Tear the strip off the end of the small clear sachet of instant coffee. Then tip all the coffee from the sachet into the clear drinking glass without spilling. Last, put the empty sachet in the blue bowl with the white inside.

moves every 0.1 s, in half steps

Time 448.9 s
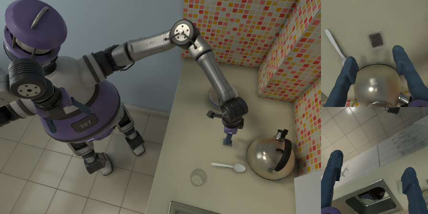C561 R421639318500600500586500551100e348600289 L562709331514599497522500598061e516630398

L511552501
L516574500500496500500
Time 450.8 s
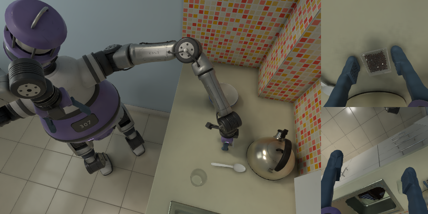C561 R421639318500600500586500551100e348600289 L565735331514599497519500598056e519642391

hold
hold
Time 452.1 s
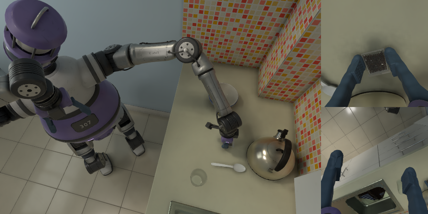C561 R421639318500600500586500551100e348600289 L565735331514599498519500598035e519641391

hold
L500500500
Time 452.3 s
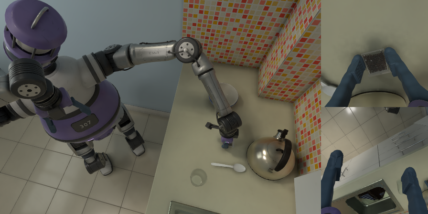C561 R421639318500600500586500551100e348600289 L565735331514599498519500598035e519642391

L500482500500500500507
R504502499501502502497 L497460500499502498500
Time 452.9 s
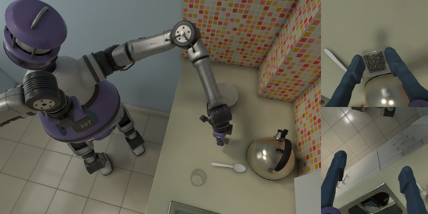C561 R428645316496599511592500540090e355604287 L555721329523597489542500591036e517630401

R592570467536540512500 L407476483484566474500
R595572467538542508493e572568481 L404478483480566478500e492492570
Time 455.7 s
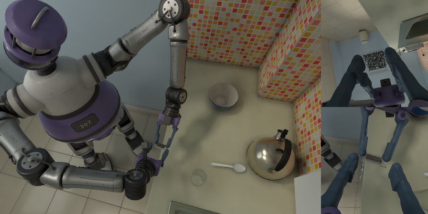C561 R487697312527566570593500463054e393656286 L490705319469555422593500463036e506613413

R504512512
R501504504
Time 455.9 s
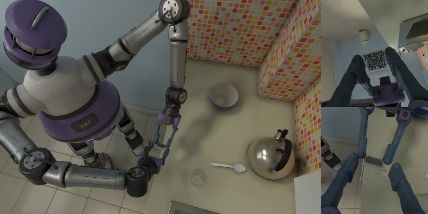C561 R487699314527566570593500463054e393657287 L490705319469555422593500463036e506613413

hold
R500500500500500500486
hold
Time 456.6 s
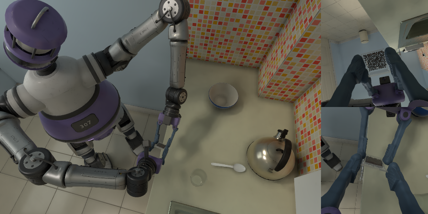C561 R487699314527566570593500463044e393657287 L490705319469555422593500463036e506613413

R500500500500500500494
hold
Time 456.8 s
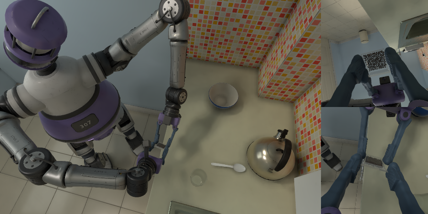C561 R487699314527566570593500463044e393657287 L490705319469555422593500463036e506613413

R499498498
R499494496
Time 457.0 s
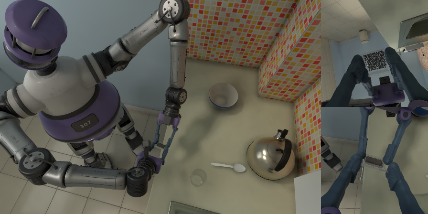C561 R487699314527566570593500463044e393657287 L489705319469555422593500463036e506613413

R498490491 L500500500
R497488490
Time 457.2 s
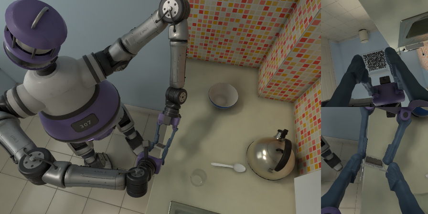C561 R487698313527566570593500463044e393657287 L489705319469555422593500463036e506613413

R496486485
R495488491
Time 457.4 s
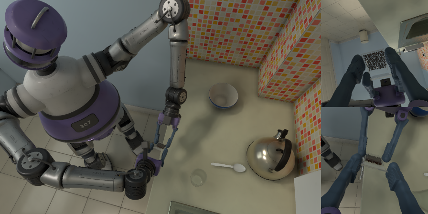C561 R487696312527566570593500463044e393656286 L489705319469555422593500463036e506613413

R497490493
hold
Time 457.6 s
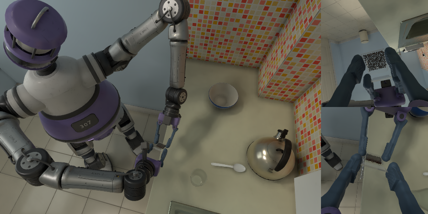C561 R486695311527566570593500463044e392656286 L489705319469555422593500463036e506613413

hold
R500500500
hold
R499498498 L502500499500498500500
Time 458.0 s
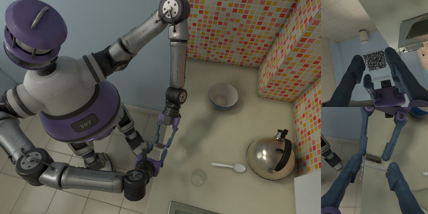C561 R486695311527566570593500463044e392656286 L489705319469555422593500463036e506613413

R497492487500502500500 L508496491501490502500e509516518
R500492477498508501500 L518492481504480502500e520538541
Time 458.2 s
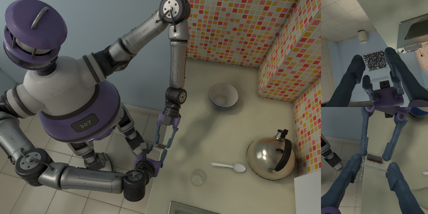C561 R486695310528566570593500463044e392655285 L490705318472555421594500466036e507615415

R518524481496526501500e485492484 L526488471508468504500e539582564
R540562489493546503500 L531486465511460504500e551624569
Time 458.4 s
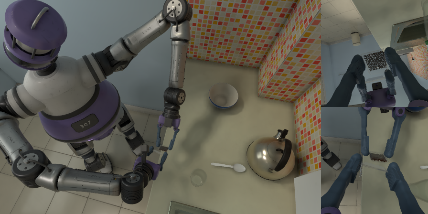C561 R487695308531567568591500458044e390654284 L492704316477557421596501473036e511623421

R553586493492558506500 L540482463512454506500e543612537
R558596492492562506500 L548480461511450507500e525560490
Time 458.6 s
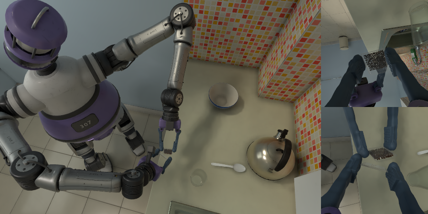C561 R492703306542569559581501441044e389655283 L496703312489561421599504490036e516636426

R554598500494558505500 L543478458509448508500
R545588495494550505500 L540482457506450508500
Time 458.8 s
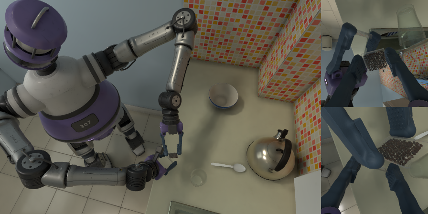C561 R499716306554572543562501421044e392657285 L502700306506564423599508514036e518637421

R529574497495534504500 L539486459505452509500
R514560499497518503500 L540490460504452512500
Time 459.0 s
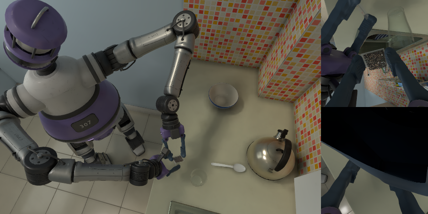C561 R503723304559573535550502413044e394659287 L506700302517566427594511532036e518635414

R503560510 L536482453503452513500
R504554517490500503514 L529486453501452514500
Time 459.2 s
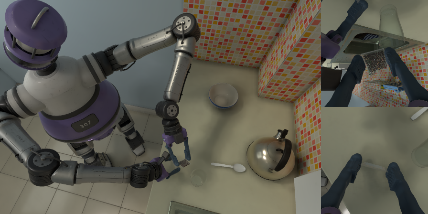C561 R503730304560572535548502412044e394663288 L511698297526568431586515548036e517632407

R503526507493500503500 L531506462502452512500
Re503506503 L533518468502458512500
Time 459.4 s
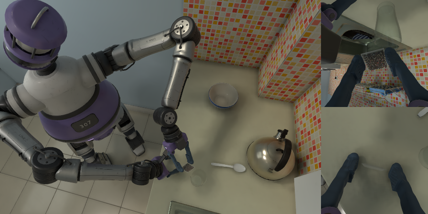C561 R503733306559574533548501412058e395665289 L514698293536569438575518563036e516629398

L527516473499466508500
L519512482498476507500
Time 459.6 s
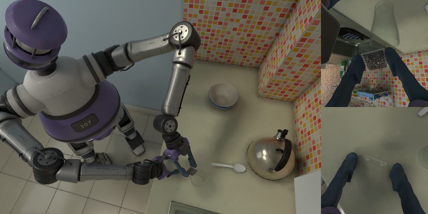C561 R503733305559574532548500412058e395665289 L517700290541571443565521573036e515629392

L511506491498486504500
hold
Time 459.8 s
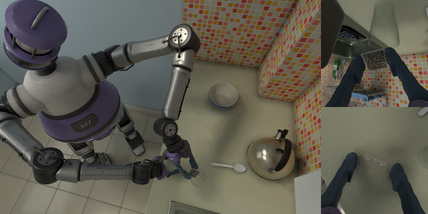C561 R503733305559574532548500412058e395665289 L519701289543571445560523577036e515629390

hold
hold
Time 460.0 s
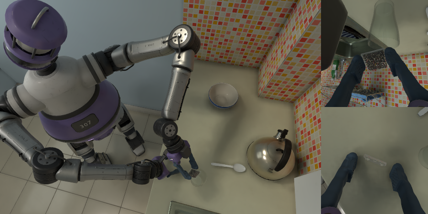C561 R503733305559574532548500412058e395665289 L519701288543571445560523577036e515629390

hold
R497484500 L498502501500502510500
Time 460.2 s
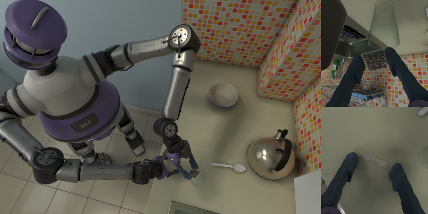C561 R503733305559574532548500412058e395665289 L519701289543571445560523577036e515629390

R490462498500500500505 L497504500500502523500e509512518
R471440495 L496502498498500535500
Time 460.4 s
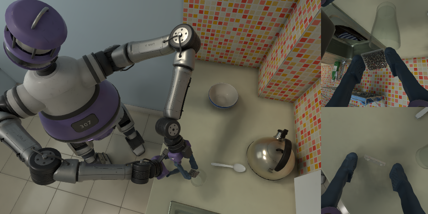C561 R502729305559574532548500412058e394662288 L519701289537575445558527576036e516630391

R452430498500500500517 L495502497495500542500
R427434502 L493502495497496544500
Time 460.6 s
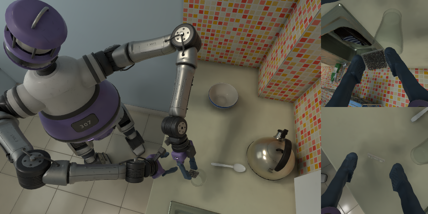C561 R499723305559574532548500412058e389653283 L518702288528578444554535576036e517632394

R407446508501500502529 L496502495500492544500e504508505
R397452509 L498504494504488543500
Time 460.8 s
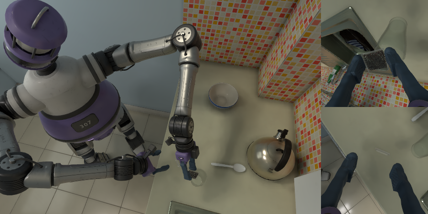C561 R490716305559574531547499412058e382642278 L518702288516581444546544577036e517633395

R398454510501498502539 L498504494508484542500e502508486
R405458510 L499504496510484538500
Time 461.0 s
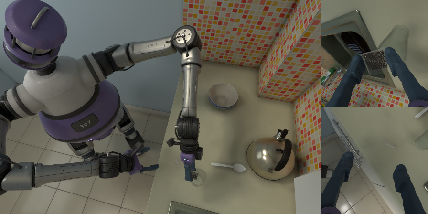C561 R476710307559574532547500412082e373633275 L518703287503585447531549581036e518634393

R414462508500498500518 L499500496508488535500e497502484
R435472506 L500502497508488535500
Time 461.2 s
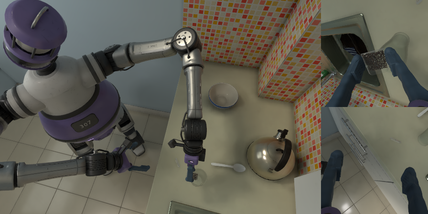C561 R466705307559574532548499412100e365626274 L517703287493586450520550584036e517635392

R460482504501500502500 L503498495506486533500e502512486
R483494501 L505502496506488533500e502510486
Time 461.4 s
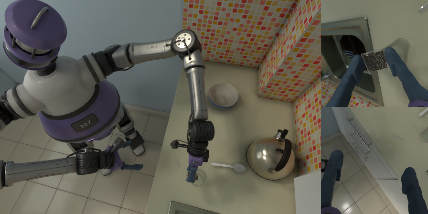C561 R462703308559574532548499412100e361623274 L518702286487586451512550586036e518636390

R496500501 L505502496504488533500
L505500496502488532500e502514490
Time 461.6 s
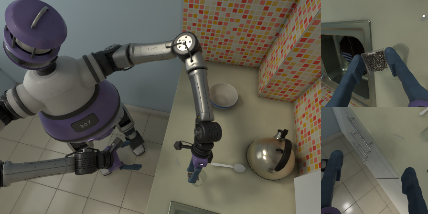C561 R461703308559574532548500412100e360623274 L518703286476585452499549587036e518638389

L504500499501488530500
L503500497501488530500e501510489
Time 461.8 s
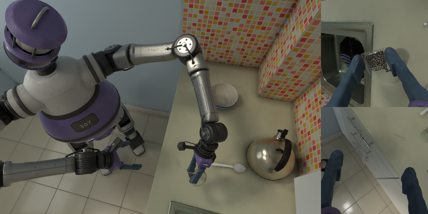C561 R461703308559574532548500412100e360623274 L519703285469582451489548587036e518639388

L506502498501488530500e499504486
L506500495500490528500
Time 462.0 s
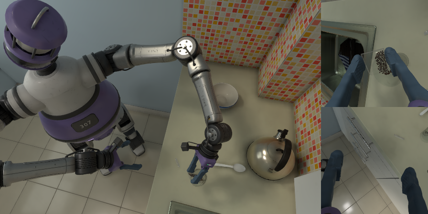C561 R461703308559574532548500412100e360623274 L519703285461578450479545587036e518640387

L505500496500490528500e504518489
L506500498500490526500e501510489
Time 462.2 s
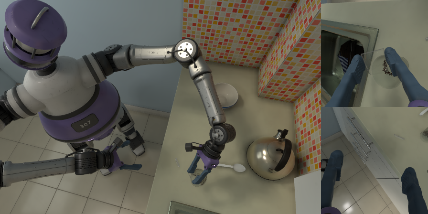C561 R461703308559574532548500412100e360623274 L520703285455573449471543586036e518642386

L505498496499492521500e498504491
L502500499499496511500
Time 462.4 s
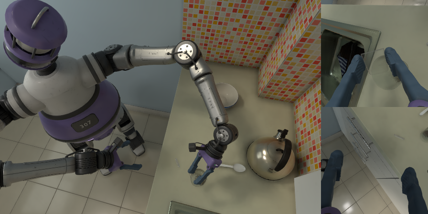C561 R461703308559574532548500412100e360623274 L521702284451569447465540585036e518642385

hold
hold
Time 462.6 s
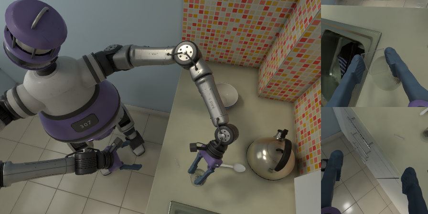C561 R461703308559574532548500412100e360623274 L521703284450568447464540584036e518643385

L500500500500500500500
hold
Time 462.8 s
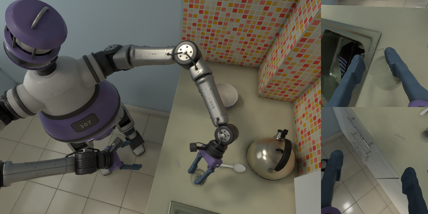C561 R461703308559574532548500412100e360623274 L521703284450568447464540584036e518643385

L500496500
L501480502502500493500
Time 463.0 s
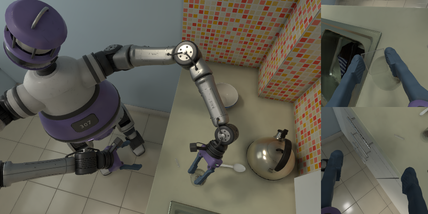C561 R461703308559574532548500412100e360623274 L521702284450568447464540584036e518642385

L505466509502500486500
L517468540506502482500
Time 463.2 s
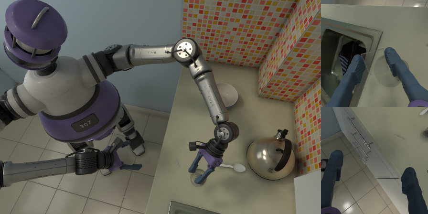C561 R461703308559574532548500412100e360623274 L521699285454571447466541585036e518639386

L533480576512506480500
L543496599515508480500
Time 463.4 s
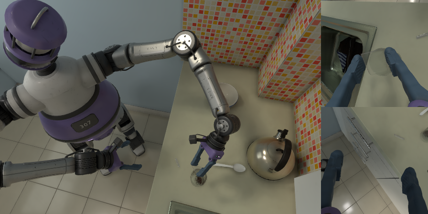C561 R461703308559574532548500412100e360623274 L523696290457575449469541586036e518635392

L548506608516508485500
L548510610517508486500
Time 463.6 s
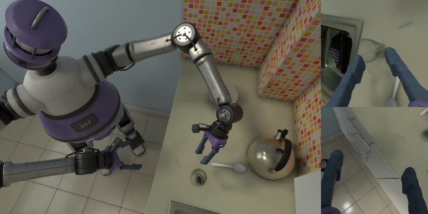C561 R461703308559574532548500412100e360623273 L530697305462581456476537590036e518633400

L548512610517508486500
L548512610519508485500
